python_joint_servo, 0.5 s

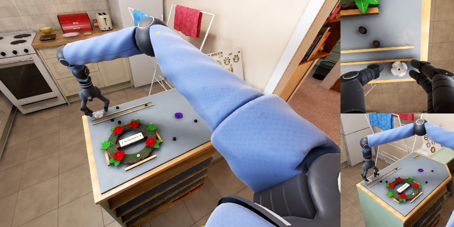R joints 99 5 -115 60 -73 20 64, 949 23 70, -1 0 -100, 14 99 0, 65, tips 0 -45 177, 15 43 178, -15 43 178. Torso joints 660. Base. Camera 132 -43 681, 64 -35 -68, -48 -88 0
arm.servo_j([1.723, 0.091, -2.012, 1.050, -1.271, 0.345, 1.115])
arm.gripper.move(0.065)
arm.move_thumb(0.000, -0.045, 0.177)
arm.move_index(0.015, 0.043, 0.178)
arm.move_middle(-0.015, 0.043, 0.178)
torso.move(0.660)
base.move(0.000, 0.000, 0.000)

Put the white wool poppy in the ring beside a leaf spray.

arm.servo_j([1.687, 0.045, -2.008, 0.925, -1.287, 0.337, 1.206])
